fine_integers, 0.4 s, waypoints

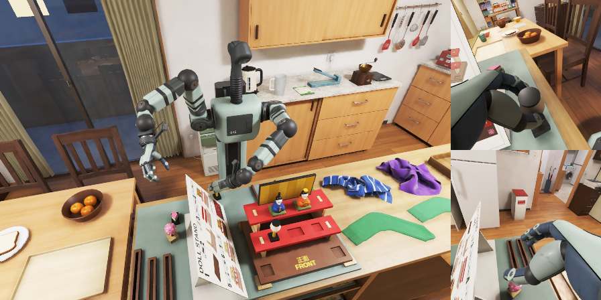R 522 -396 362, 40 51 -76, 79 -62 0, 52, tips 12 7 104, 20 72 106, 5 72 105, -8 34 55. L 392 -185 99, -56 -9 -82, -16 99 0, 32, tips 13 -16 105, 20 -60 105, 5 -61 105, -8 -34 53. Base. Camera 1170 -266 942, -77 13 -62, 19 98 -3
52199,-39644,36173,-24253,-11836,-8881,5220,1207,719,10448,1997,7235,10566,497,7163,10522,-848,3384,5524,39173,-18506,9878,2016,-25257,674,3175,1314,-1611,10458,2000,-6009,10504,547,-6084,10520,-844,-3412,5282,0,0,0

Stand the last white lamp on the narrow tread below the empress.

52197,-39630,36181,-24258,-11841,-8877,5264,1220,686,10449,1995,7254,10566,494,7182,10525,-849,3377,5512,39170,-18531,11176,1991,-25265,668,1675,1403,-2980,10178,1898,-5207,10439,544,-5286,10323,-843,-3415,4981,0,9,2
